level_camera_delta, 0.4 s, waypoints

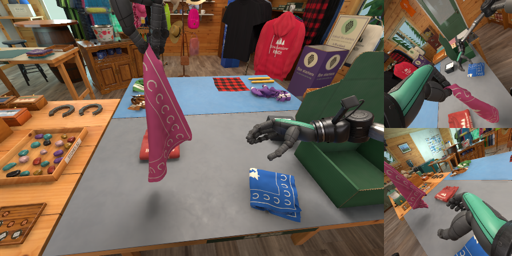R 198 317 325, -78 50 -38, -43 0 90, 66, tips 15 6 124, 21 87 125, 4 87 126, -13 87 121, -28 90 109. L -71 78 323, 17 98 4, -95 18 -27, 0, tips 11 -40 124, 17 -48 125, 3 -48 126, -12 -47 122, -28 -49 109. Base. Head -6 31. Camera 517, 1 62 79, 100 -1 0

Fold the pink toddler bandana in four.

R488493509499500501491t500506500i500496500m500497499r500495500l500495500 L500500500t507479491i502512495m501506497l500500500 B500500500 E499500
